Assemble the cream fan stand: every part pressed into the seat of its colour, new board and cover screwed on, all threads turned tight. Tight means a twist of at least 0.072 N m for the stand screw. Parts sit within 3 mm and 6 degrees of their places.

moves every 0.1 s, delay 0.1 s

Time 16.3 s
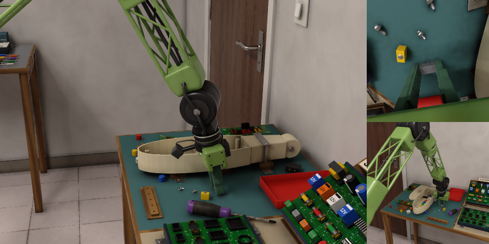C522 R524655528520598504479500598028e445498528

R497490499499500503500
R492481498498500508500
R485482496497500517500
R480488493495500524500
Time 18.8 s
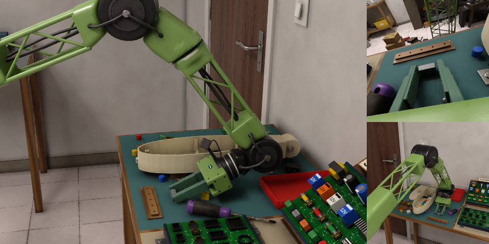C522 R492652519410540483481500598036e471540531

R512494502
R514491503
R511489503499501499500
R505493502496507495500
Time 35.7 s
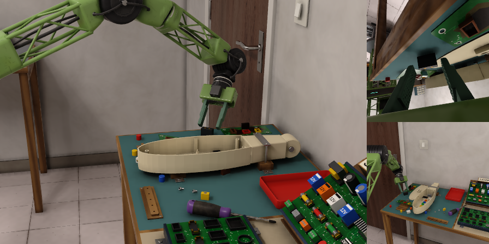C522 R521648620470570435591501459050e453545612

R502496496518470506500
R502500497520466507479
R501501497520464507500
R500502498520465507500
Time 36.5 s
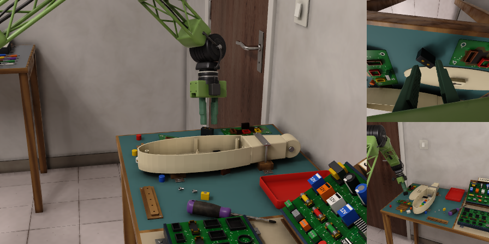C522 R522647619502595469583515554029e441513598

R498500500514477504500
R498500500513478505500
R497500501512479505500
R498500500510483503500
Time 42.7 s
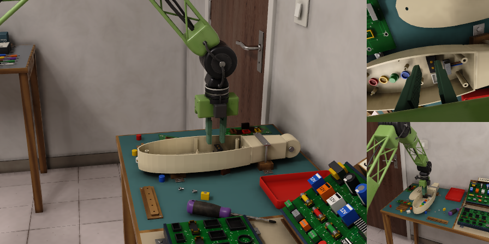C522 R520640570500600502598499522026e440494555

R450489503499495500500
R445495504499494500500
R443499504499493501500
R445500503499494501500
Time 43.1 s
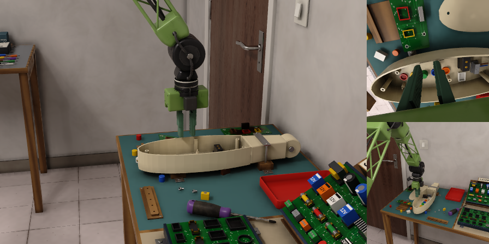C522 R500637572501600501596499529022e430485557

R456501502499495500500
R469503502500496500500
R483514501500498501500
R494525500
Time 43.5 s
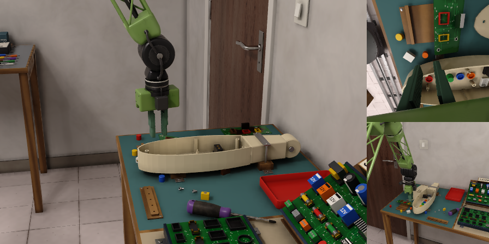C522 R483638573501600501593499536022e421477559

R499529500
R500526500
R500515500
R500505500
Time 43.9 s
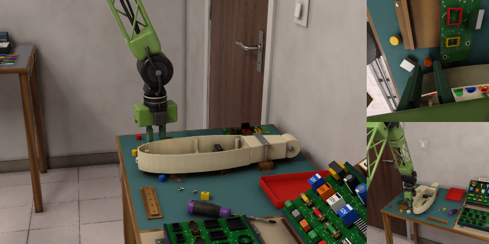C522 R482649573500600500593500536022e428484560

R500499500
hold
hold
hold
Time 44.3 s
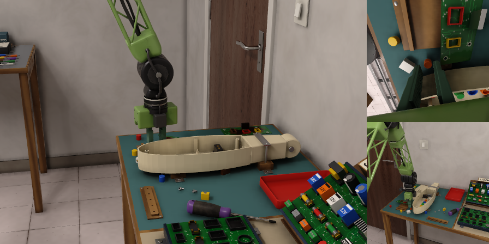C522 R482650573500600500593500536022e429485561

R500506500
R500511500
R501513500
R500511500500500500477
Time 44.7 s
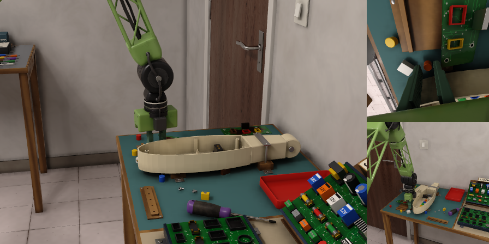C522 R482653573500600500593500536022e430486561

R500507500
hold
hold
hold
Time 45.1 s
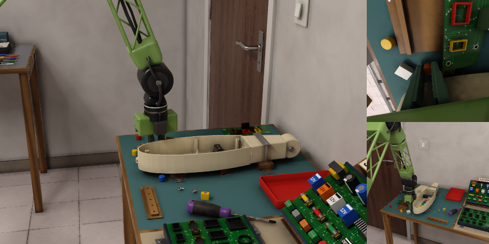C522 R482655573500600500593500536014e433488561

hold
R500497500
R500486500
R500473500
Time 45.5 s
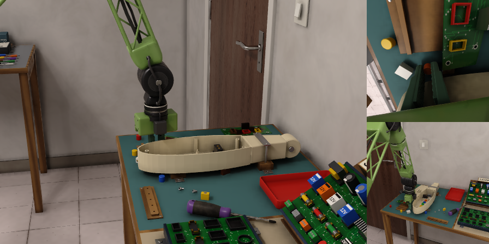C522 R482654573500600500593500536014e432488561

R500461499
R502457499500499500500
R508465497500495500500
R517480495500490501500
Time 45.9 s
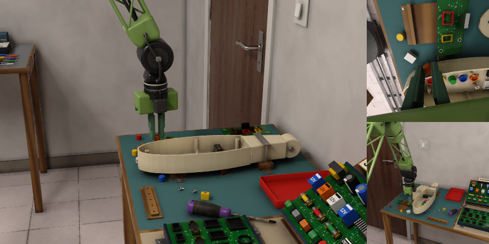C522 R483637573501600500593499537014e422478559

R531493490500482501500
R542499487500475500500
R547508486500473499500
R547515485500473499500
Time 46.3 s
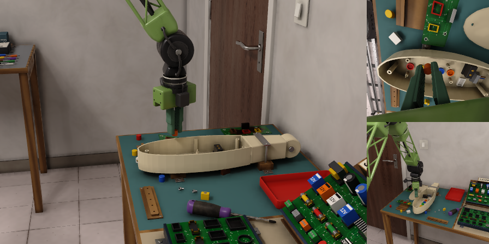C522 R498634568499600500577500563014e425480555

R542518487500475499500
R535519489500479499500
R521521493500487499500
R510521497500494500500
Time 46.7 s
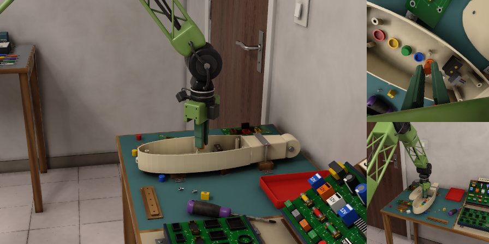C522 R515642562500600501551500586014e438491552

R503512499
R501504500
R500499500500500499500
R500500500
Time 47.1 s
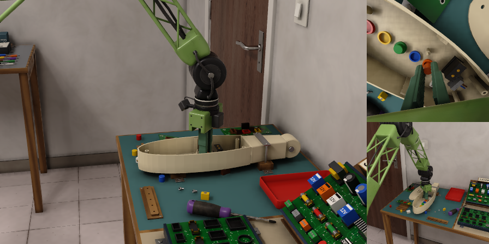C522 R516647562500600501549500587014e442496551

hold
R500501500
R499504500
R499507500
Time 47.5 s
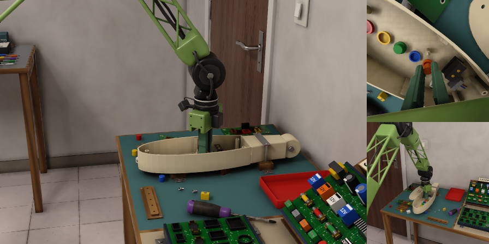C522 R516647562500600501549499587014e442496551

R499508501
R500508501
R500505500
hold
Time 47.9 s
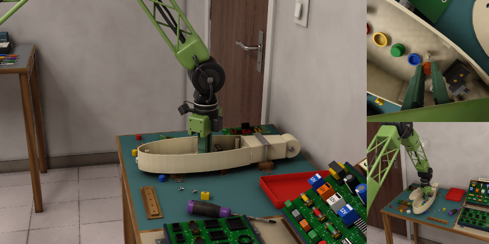C522 R516650562500600500549500587014e443497552

hold
R499502500500500500512
R500500500
hold
R500499500
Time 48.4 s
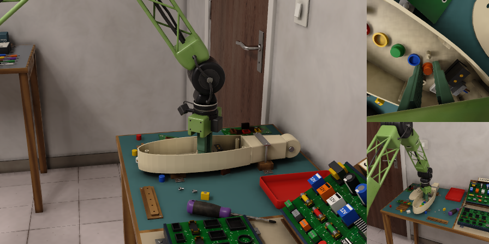C522 R516650562500600500549500587026e443497552

R499492500
R499482500
R500471500
R500465499500499500503
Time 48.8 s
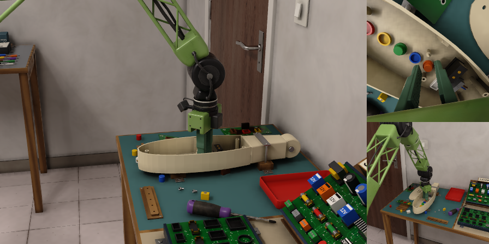C522 R516644562500600500549499587026e439493551

R497467497500494500500
R494474495500487500500
R490484493500480501500
R487491490500474500500
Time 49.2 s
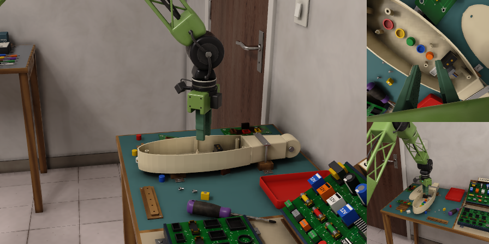C522 R514631561500600500536499593029e432486549

R483496487500468500500
R481498486500464500500
R481500486499462500500
R481501485499462500500
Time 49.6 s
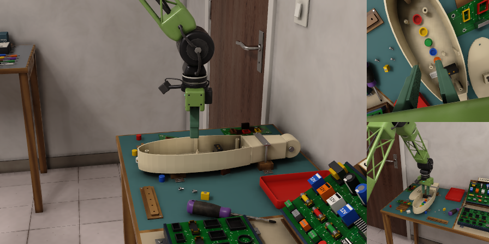C522 R507630556500600501494499600029e429482547

R480500485500462500500
R480500485500462500500
R481500485500462500500
R481500485500462501500
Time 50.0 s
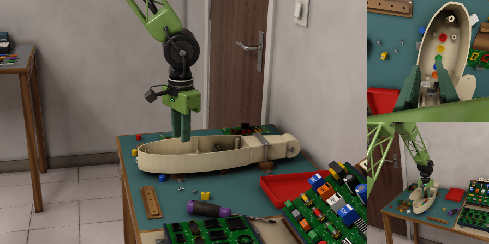C522 R499630549501600500440500580029e424478543

R480500485500463500500
R482502487499465500500
R484505488499469500500
R489512492500478500500
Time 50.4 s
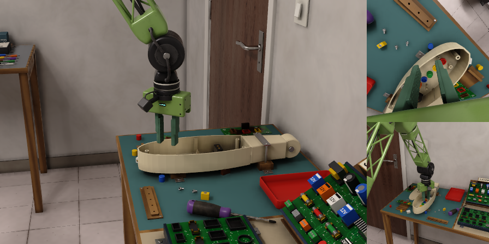C522 R490630543500600500406500535029e420475539

R493520495500487500500
R497533498500494501500
R500538499
R501533500500500500500
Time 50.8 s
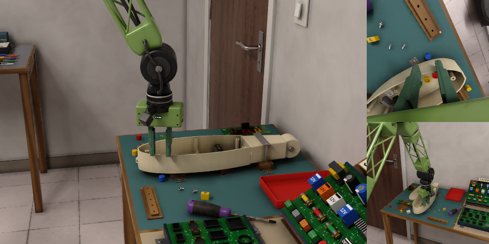C522 R487639541500600500401500512029e425478538

R500522500
R499510500
hold
R500499500
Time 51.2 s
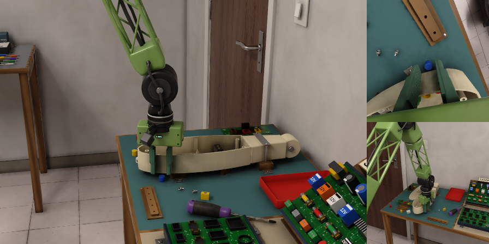C522 R487650540500600500401500512029e432485538

hold
hold
R500505500
R500511499
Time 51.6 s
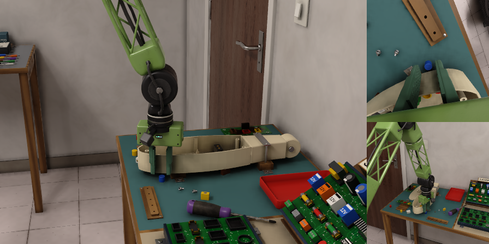C522 R487650540500600500401500512029e432485538

R501513499
R500511500500500500471
R500507500
R500502500
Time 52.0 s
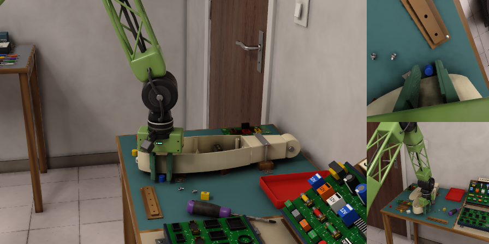C522 R487655540500600500401500512029e435488538

hold
hold
hold
hold
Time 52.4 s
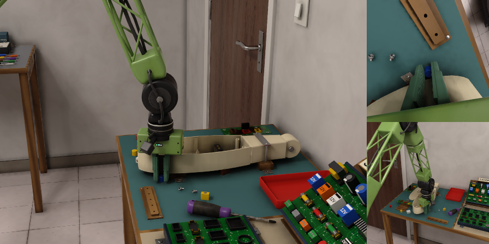C522 R487655540500600500401500512014e436488538

R498499498
R497496496
R498485496
R499474498
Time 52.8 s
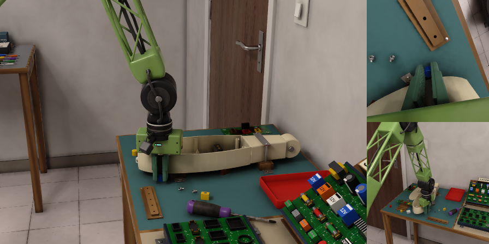C522 R486654539500600500401500512013e433486537

R499463500
R501459501
R501469502500502500500
R503483503500505500500
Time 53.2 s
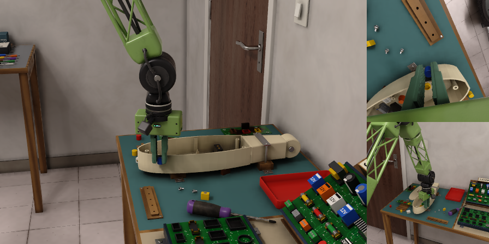C522 R486638539501600500401500513013e423476537

R510494509500514501500
R516498516500523500500
R521503521500529500500
R522504522500533500500
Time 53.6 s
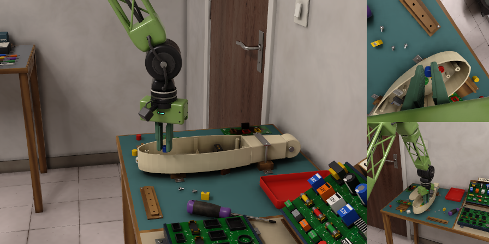C522 R491635544500600500408500538013e425478541

R524510524500535500500
R525515525500536500500
R524517524500534500500
R520518520500530499500
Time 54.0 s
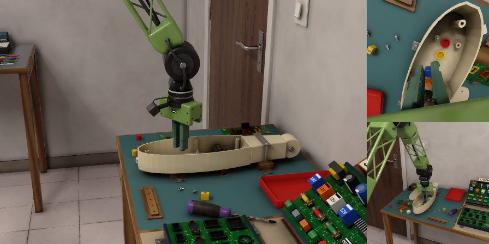C522 R501639553500600500435500576013e431484546

R514517514500521499500
R507514507501512500500
R503508502501505500500
hold
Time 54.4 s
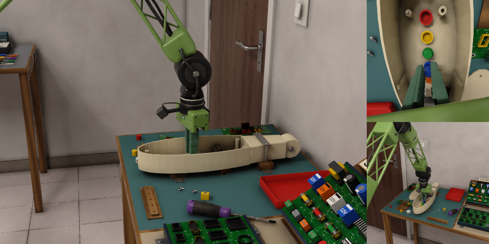C522 R507646560500600500463500593013e437491550

hold
hold
R499503500
R499507500
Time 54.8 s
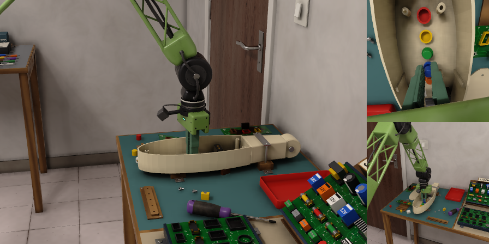C522 R507647560500600500464499593013e438492550

R500509500
R500508500
R499505500
hold
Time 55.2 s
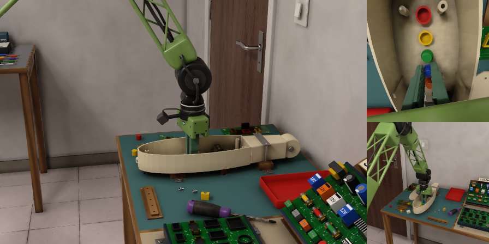C522 R507650560500600501464500593013e439493551

hold
R499501500500500500513
R500500500
hold
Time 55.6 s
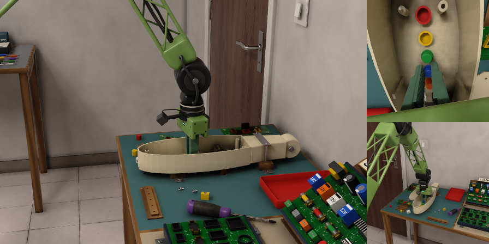C522 R507650560500600500464500593022e439493551

R500499499
R500492499
R499483501500500500503
R497479503
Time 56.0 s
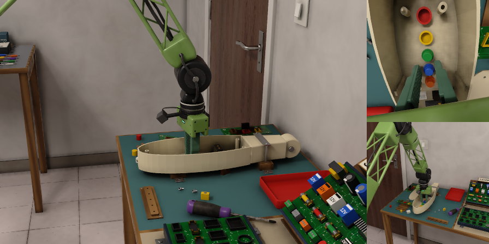C522 R507647560500600500464500593028e439492550

R495479507
R488477516500498500500
R480477526500497500500
R471486537500497500500
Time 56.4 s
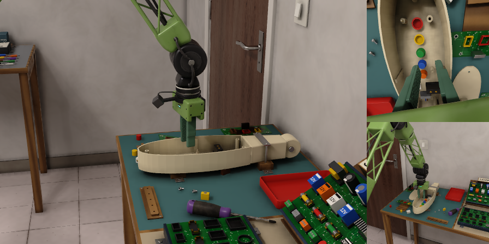C522 R501636567501600500462500592029e429483554

R466497543500496501500
R464507546500495501500
R464512547500495500500
R464517547500496500500
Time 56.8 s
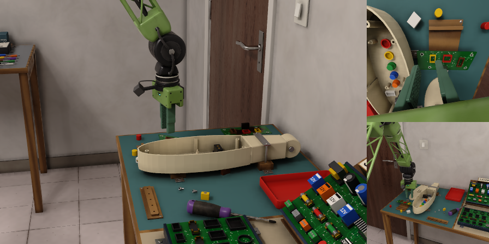C522 R488637584500600500456500590029e424480563

R464519545500496500500
R465520544500496500500
R467519542500496501500
R475515532500497501500
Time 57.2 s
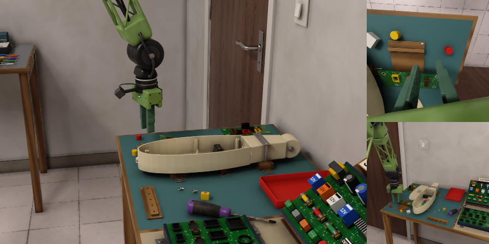C522 R473645604501600500451501587029e420482579

R484510519501498500500
R493504508501499500500
R498501503
hold
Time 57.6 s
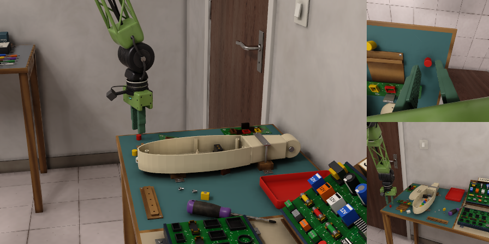C522 R467649612500600500449500586029e418484587

R500500500
R501501500
R500506500
R500511500
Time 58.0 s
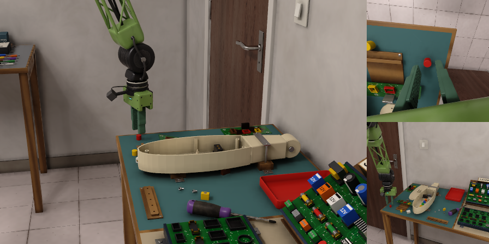C522 R467650612500600500449500586029e419484587

R500513500
R500511500500500500471
R500506500
R500502500
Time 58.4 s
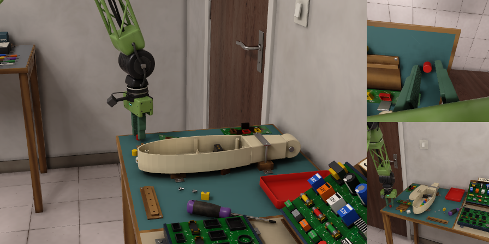C522 R467655612500600500449500586018e422487589

hold
hold
hold
R500499499
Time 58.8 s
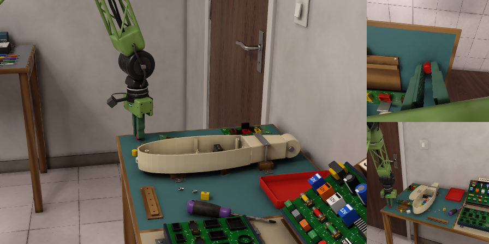C522 R467655612500600500449500586014e422487589

R501492497500498500500
R503485492500496500500
R508481478500490500500
R513482465500484500500
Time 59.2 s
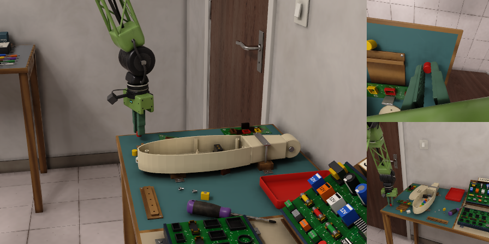C522 R468650609500600500444500583014e420485587

R516480456500481500500
R517479452499479500500
R518479450499478500500
R518479451500478500500
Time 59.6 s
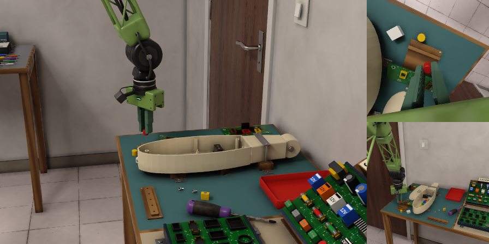C522 R476640586500600500419500559014e419478568

R517481455500480500500
R516484459499481500500
R514493461499482500500
R514503463500483500500
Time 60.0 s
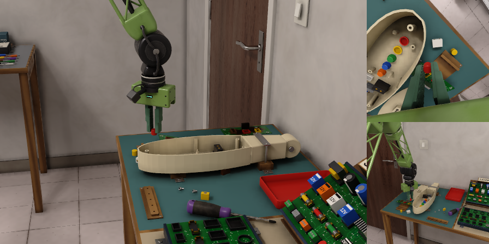C522 R483634568500600500406500533014e419475555

R512515469500486500500
R509525477500490500500
R505528486499493499500
R503525493499496499500
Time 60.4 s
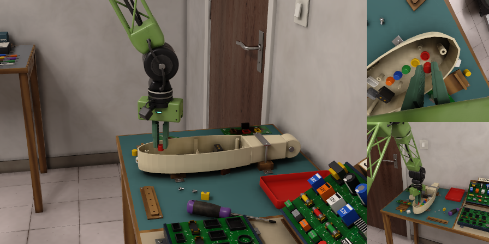C522 R486642557500600501402499518014e425479549

R501514497
hold
hold
hold
